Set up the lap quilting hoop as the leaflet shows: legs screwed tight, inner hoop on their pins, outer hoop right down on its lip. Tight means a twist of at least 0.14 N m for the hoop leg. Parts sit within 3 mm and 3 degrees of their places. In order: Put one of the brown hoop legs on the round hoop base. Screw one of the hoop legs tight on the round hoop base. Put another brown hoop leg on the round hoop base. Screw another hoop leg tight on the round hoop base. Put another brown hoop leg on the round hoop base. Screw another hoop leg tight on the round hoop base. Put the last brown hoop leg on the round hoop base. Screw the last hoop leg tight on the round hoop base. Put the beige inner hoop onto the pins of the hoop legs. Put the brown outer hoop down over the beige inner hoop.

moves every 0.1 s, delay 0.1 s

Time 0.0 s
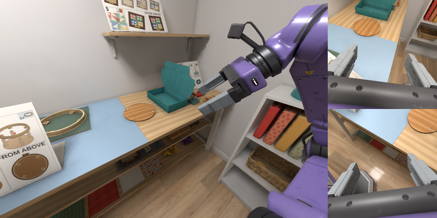C533 R528539320432570521522492597094e616565297 L394537306559543568573507432094e378554197 E477533

hold
R500498500 L500499500
R500495500e500495500 L500495500e500495500
R500489500e500490500 L500490500e500489500
R500483500e500483500 L500483500e500483500
R500478499e500478500 L500478500e500478500
R500472499e499473500 L500472500e500473501
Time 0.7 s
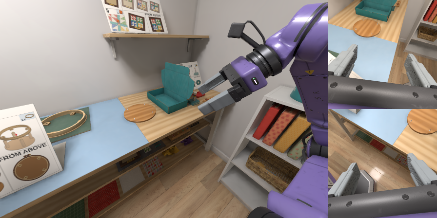C533 R528538320432570521522492597094e616565297 L394537306559543568573507432094e379554197 E477533

R500467500e498469501 L500467500e501470501
R500468500e499470501 L500468500e501470501
R500471500e499472500 L500470500e500471500
R500472500e500472500 L500471500e500472500
R500471500e500472500 L500471500e500472500
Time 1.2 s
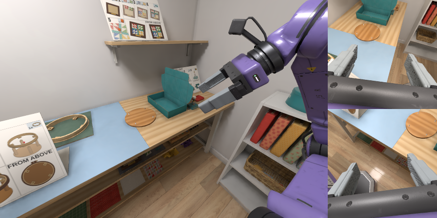C533 R528537320432570521522492597094e616564297 L394536306559543568573507432094e379553197 E477533

R500472500e500473500 L500472500e500473500
R500473500e500473500 L500473500e500473500
R500474500e500474500 L500474500e500473499
R500473500e500473500 L500473500e500473499
R500474500e501473499 L501473499e500473499
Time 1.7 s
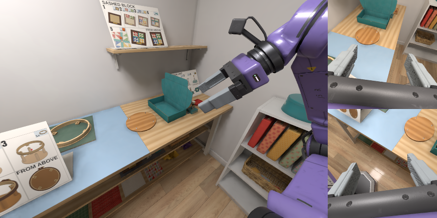C533 R528537320432570521522492597094e616563297 L394536306559543568573507432094e379552197 E477533

R500473500e500473500 L500472499e500473500
R500474500e500474500 L500474500e500474500
R500473500e500474500 L500473500e500474500
R500473500e500473500 L500473500e500473500
R500473500e500473500 L500473500e500473500
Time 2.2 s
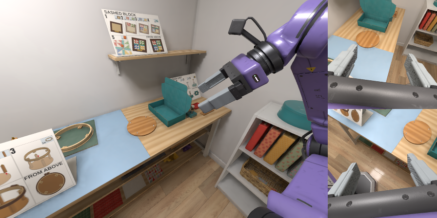C533 R528537320432570521522492597094e616564297 L394536306559543568573507432094e379553197 E477533

R501474500e500474500 L500474500e500473500
R501474500e500474500 L500474500e500474500
R500474500e500474500 L500474500e500474500
R500474500e500474500 L500474500e500474500
R500474500e500474500 L500474500e500474500
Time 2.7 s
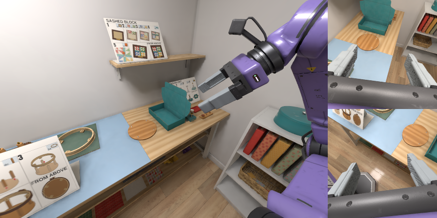C533 R528537320432570521522492597094e616563297 L394536306559543568573507432094e379552197 E477533

R500475500e501475499 L500475500e499475499
R500478500e503476498 L500479500e498476498
R500484500e503482498 L500484500e498482498
R500490499 L500490500e499489499
Le500495500
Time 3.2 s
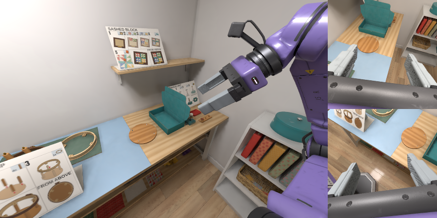C533 R528539320432570521522492597094e616565297 L394537306559543568573507432094e378554197 E477533

R500498500
hold
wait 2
L500500499
L499502499
L495508498500501502500
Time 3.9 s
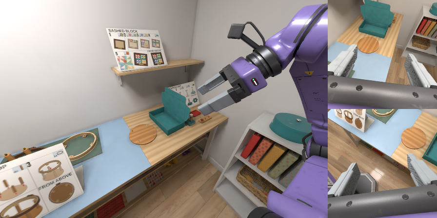C533 R528539320432570521522492597094e616565297 L394537306559543568573507432094e378554197 E477533

L490516496500502504500e496511499
L483526493500502506500e493519498
L476535489500502508500e492526495
L467544484499502511500e492532491
L458552477499501514500e493536487
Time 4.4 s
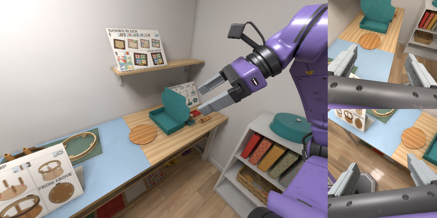C533 R528539320432570521522492597094e616565297 L389545304558547567571511431094e376559195 E477533

L449560469497499517500e495540481
L440567459495497519500e498541474
L432572447493495522500
L425574433489493524500
L421574418486490526500e515534454
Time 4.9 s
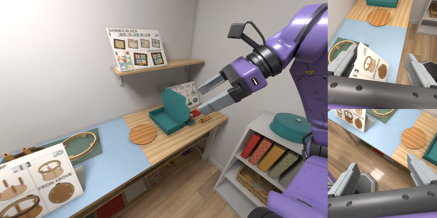C533 R528539320432570521522492597094e616565297 L368570290544562565568524431094e375576187 E477533

L422571402482488526500e523524447
L427566388478487526500e531512441
L436557377476487524500e538499439
L448546372475488521500e543489441
L461533371475490519500e548480447
